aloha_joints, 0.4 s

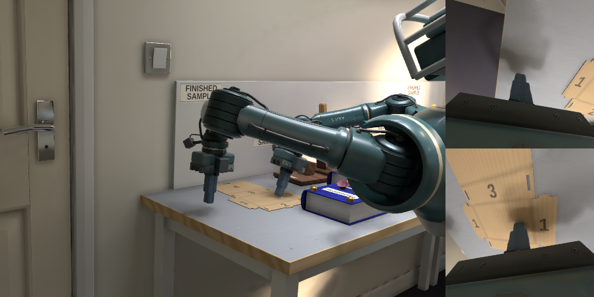R joints 100 21 -109 77 -63 62 -132, 536 -29 16, 0 35 -94, 0 -94 -35, 0. L joints 108 39 -114 83 102 -83 41, 531 249 42, 0 8 -100, 1 -100 -8, 0. Torso joints 251. Base. Camera -401 1024 404, 74 -65 -19, -65 -76 5
[1.886, 0.675, -1.986, 1.455, 1.778, -1.449, 0.722, 0.00, 1.745, 0.371, -1.899, 1.342, -1.106, 1.078, -2.309, 0.00, 0.251, 0.000, 0.000, 0.000]

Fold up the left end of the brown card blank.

[1.880, 0.673, -1.986, 1.457, 1.776, -1.444, 0.726, 0.00, 1.714, 0.226, -1.884, 1.260, -1.115, 1.061, -2.242, 0.00, 0.250, 0.000, 0.000, 0.000]
